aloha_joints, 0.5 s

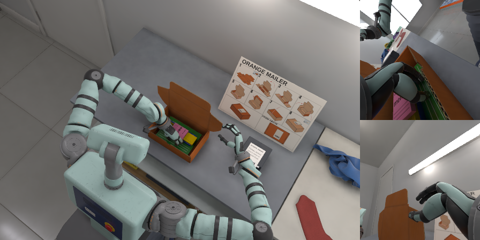R joints 73 91 -79 111 47 53 60, 519 -196 1041, 9 98 -17, 71 6 70, 30, tips 13 18 105, 18 61 105, 4 61 105. L joints 104 53 -96 114 102 -36 1, 438 3 847, 5 0 -100, -4 100 0, 27, tips 12 -20 104, 18 -58 104, 3 -61 105. Torso joints 166. Base. Camera -121 -403 2300, 40 27 -87, 57 -82 1
[1.810, 0.918, -1.676, 1.997, 1.778, -0.626, 0.026, 0.33, 0.012, -0.020, 0.104, 0.018, -0.058, 0.104, 0.003, -0.061, 0.105, 1.280, 1.584, -1.381, 1.936, 0.814, 0.921, 1.043, 0.37, 0.013, 0.018, 0.105, 0.018, 0.061, 0.105, 0.004, 0.061, 0.105, 0.166, 0.000, 0.000, 0.000]

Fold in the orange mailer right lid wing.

[1.788, 0.910, -1.684, 1.988, 1.752, -0.611, 0.019, 0.50, 0.013, -0.013, 0.106, 0.019, -0.069, 0.107, 0.003, -0.061, 0.105, 1.373, 1.461, -1.369, 1.955, 1.262, 0.717, 1.073, 0.37, 0.013, 0.018, 0.105, 0.018, 0.060, 0.105, 0.004, 0.060, 0.105, 0.165, 0.000, 0.000, 0.000]
